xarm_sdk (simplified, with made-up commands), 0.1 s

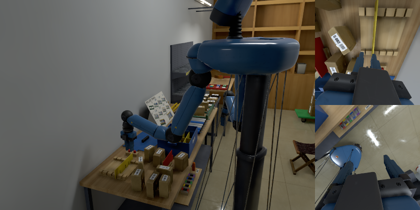R 285 -403 1017, 6 -5 -100, 0 -100 5, 94. L 503 372 992, 0 -1 -100, 96 29 -1, 24. Base. Camera -623 1128 1700, 71 -64 -30, -67 -74 -2
right.set_servo_cartesian([284.8, -402.5, 1017.2, 177.0, -3.2, 0.3])
right.set_gripper_position(850)
left.set_servo_cartesian([503.1, 371.9, 991.5, -179.7, 0.5, 106.7])
left.set_gripper_position(215)
base.move(0.0, 0.0, 0.0)

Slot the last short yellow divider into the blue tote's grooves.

right.set_servo_cartesian([284.8, -402.6, 1017.2, 177.0, -3.2, 0.3])
left.set_servo_cartesian([502.7, 409.9, 985.2, -179.8, 0.0, 113.7])
base.move(0.0, -0.2, 0.0)
